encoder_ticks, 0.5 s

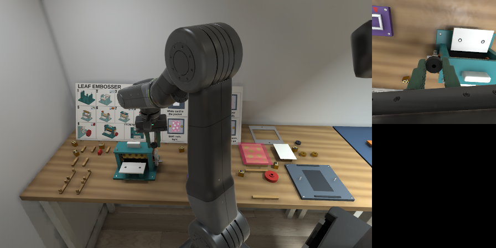R joints 0 18 96 0 67 -146, 454 -63 178, -1 0 -100, 55 83 -1, 26. Torso joints 438. Base. Camera -102 252 693, 63 -54 -56, -65 -76 0
2043,2253,3138,2045,2805,390,26,438,0,0,2048

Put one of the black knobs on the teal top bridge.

1940,2355,2947,2049,2891,290,17,438,0,0,2048
